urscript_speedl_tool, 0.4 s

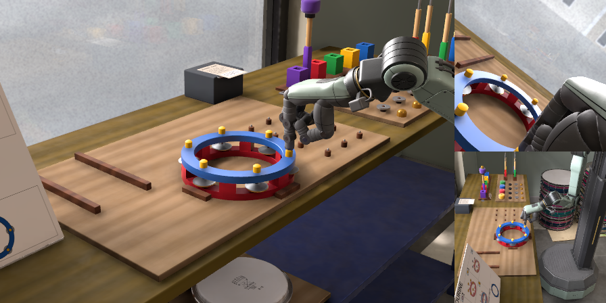R 128 454 1091, -25 95 17, -76 -31 58, 0, tips 27 53 96, 23 59 149, 8 52 89, -14 48 80. Camera 1320, 0 40 92, 100 -1 0

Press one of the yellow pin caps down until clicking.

speedl(in_tool([-0.053, 0.102, -0.041, -0.01, 0.08, -0.29]), a=5)
rq_move(255)
set_thumb([0.000, 0.000, 0.000])
set_index([0.001, 0.002, 0.000])
set_middle([0.000, 0.000, 0.000])
set_ring([0.000, 0.000, 0.000])
